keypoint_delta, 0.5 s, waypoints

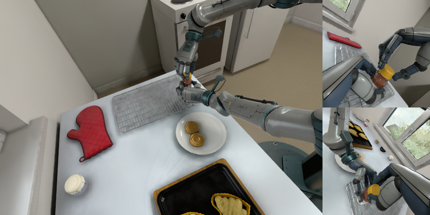R 50 445 560, -5 100 -2, -56 -5 -82, 28, tips 16 22 122, 21 64 123, 3 68 122, -12 60 119, -28 62 108. L 38 499 568, -13 28 95, 99 6 12, 34, tips 15 -19 122, 21 -67 123, 4 -68 123, -12 -69 120, -28 -64 108. Camera 1352, -12 75 65, 99 15 0

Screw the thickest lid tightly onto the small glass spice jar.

R500500500492499486509500512t505543479i499475491m502481492r500501500l500500500 L500500500484499498516501501t506452477i499527491m500516494r500507498l500502500
